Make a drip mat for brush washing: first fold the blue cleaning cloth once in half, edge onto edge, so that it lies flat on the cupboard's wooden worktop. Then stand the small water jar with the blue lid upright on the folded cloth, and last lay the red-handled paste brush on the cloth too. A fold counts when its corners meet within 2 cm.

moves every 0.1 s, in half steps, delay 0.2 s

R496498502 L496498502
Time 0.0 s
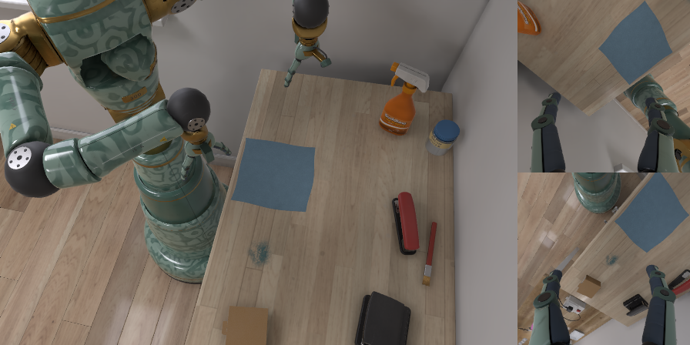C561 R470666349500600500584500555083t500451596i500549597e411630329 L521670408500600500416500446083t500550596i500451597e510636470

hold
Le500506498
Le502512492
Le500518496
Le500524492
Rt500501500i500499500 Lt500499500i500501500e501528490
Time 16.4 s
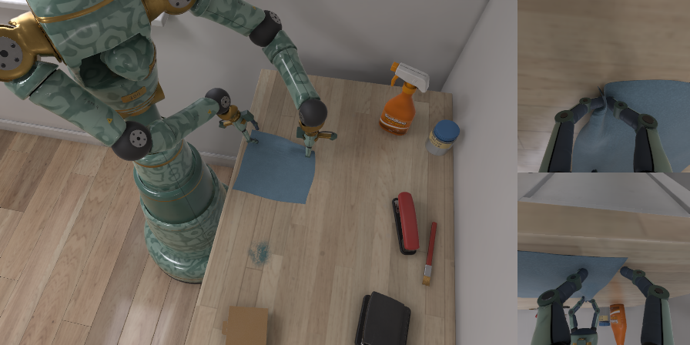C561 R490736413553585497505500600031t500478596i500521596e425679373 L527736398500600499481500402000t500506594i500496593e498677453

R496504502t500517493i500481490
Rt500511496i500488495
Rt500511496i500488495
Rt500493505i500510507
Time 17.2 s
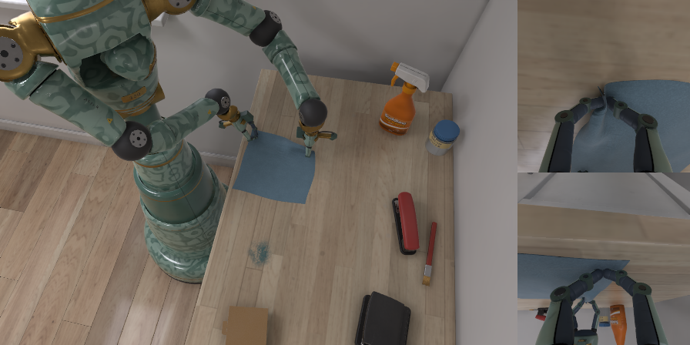C561 R490736413553585497505500600000t500494594i500504595e425679373 L527736398500600500481500402000t500506594i500496593e498677453

Rt500503501i500497501
Rt500504501i500496501
Rt500505500i500495500 L498498502
Rt500506500i500494500 L498494502t500485492
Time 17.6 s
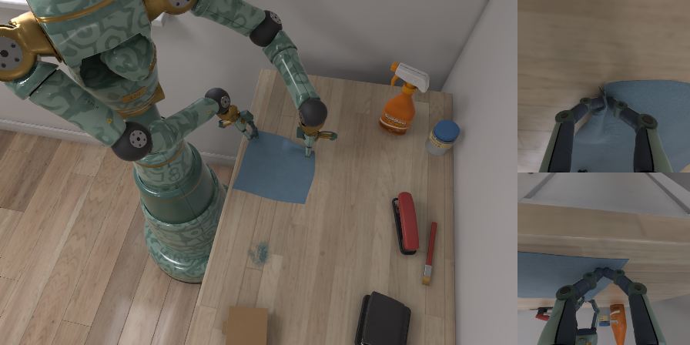C561 R490736413553585497505500600000t500495596i500503597e425679372 L527736398500600500481500402000t500506594i500496593e498677453

R498508498t500507499e492510506 L498492500
R496510492500498500500t500510495i500486493e486512501 L498494494500498500500
R495510482500496500500t500518489i500475483e486508491 L497496488500496500500i500521486
R492510466498496502500t500523483i500468473e487502477 L493498480500494500500t500485491
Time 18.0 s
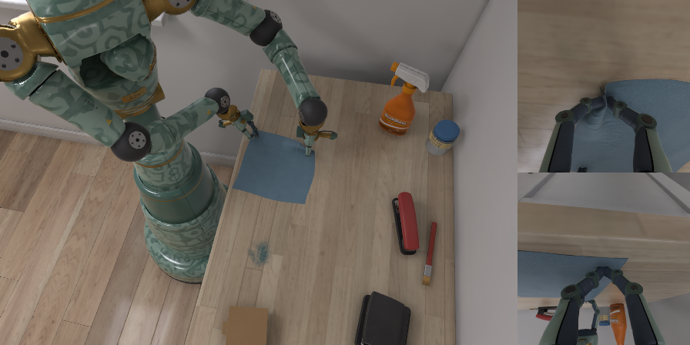C561 R490736413553585497505500600000t500496598i500503599e424680373 L527736398500600500481500402000t500506594i500496594e498676453

R487510453498494502500 L492498471500492500500
R485510445498492500500t500521485 L492498465500492498500
R485510443498490500500 L492498464500490498500
R485510443498490502500t500518487 L492498465500490500500
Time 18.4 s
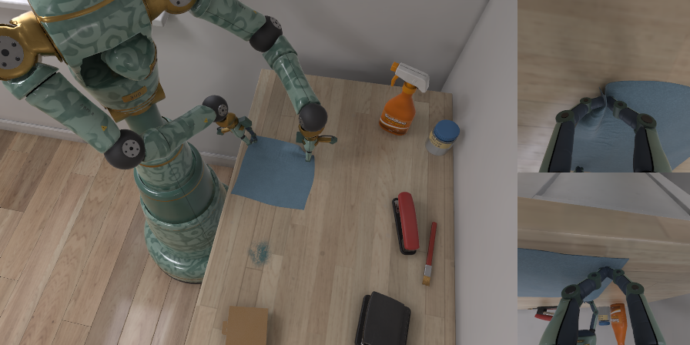C561 R489736407553585500500500600000t500500596i500504598e421680368 L526735393500600500486500401000t500506594i500496594e498678449

R487510445498492502500 L492498467500490500500
R489510451498492502500 L492498471500492500500
R490510461498494502500 L493498478500494500500
R492510471498496502500 L495498484500494500500
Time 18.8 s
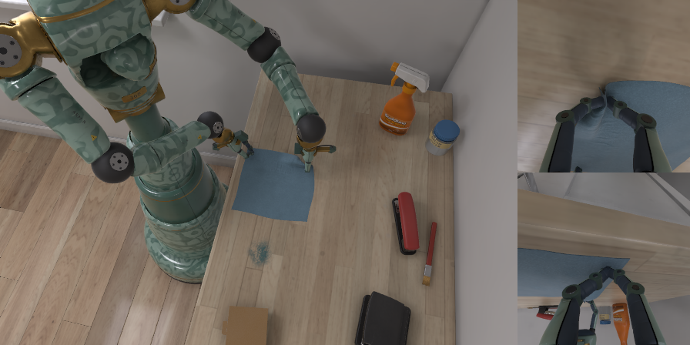C561 R487736397553584504492500600000t500501595i500504599e418678358 L525735386501600500493500400000t500506594i500496594e497680442

R493506480 L496498492
R495496488
R496486494498502504500t500516488i500467474
R498482500499504514500t500505495i500480486
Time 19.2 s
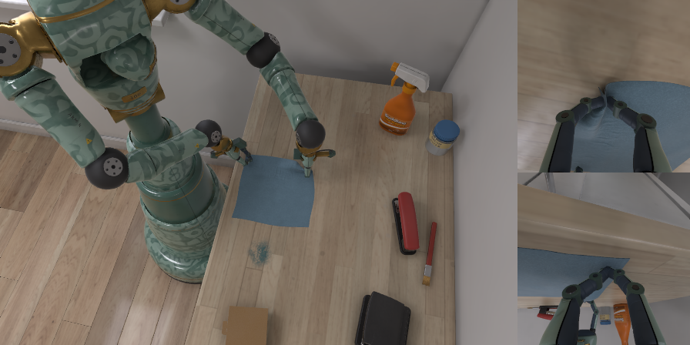C561 R486736392553585505489500599000t500501595i500504599e416676354 L524735383500600500496500400000t500506594i500496594e496681439

R498484502501508524500t500486501i500504497
R500488504501510526500t500476501i500518498 L498498502
R500494504498510528500t500479501i500521500
R498496502498510528500
